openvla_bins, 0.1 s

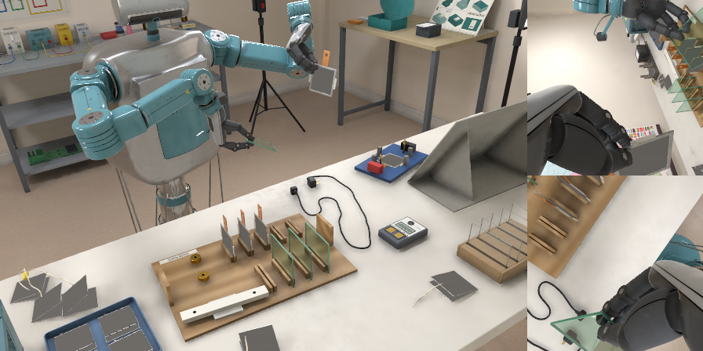R -41 -98 1303, 86 23 46, -40 86 33, 0, tips 16 40 124, 25 51 125, 6 54 125. L 139 -302 1305, 55 80 -23, 65 -24 72, 0, tips 15 -39 124, 24 -51 125, 6 -51 125. Base. Camera 785, -6 -86 -50

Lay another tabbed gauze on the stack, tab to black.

128 128 128 128 128 128 0 128 128 128 128 128 128 128 128 128 128 128 128 128 128 128 1 128 128 128 128 128 128 128 128 128 127 138 126
